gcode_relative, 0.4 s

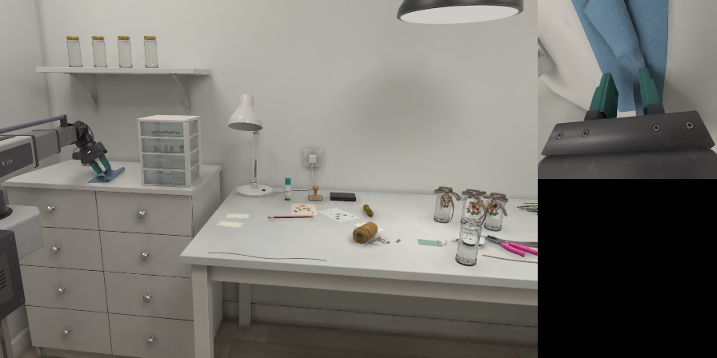R 777 114 35, 10 -47 -88, -18 86 -48, 30. Base. Camera -678 -802 397, 96 14 -25, 14 -99 1

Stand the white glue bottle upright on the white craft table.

G91 G1 X-3.8 Y18.3 Z3.0 A-1.5 B-0.4 C0.0 S30.2
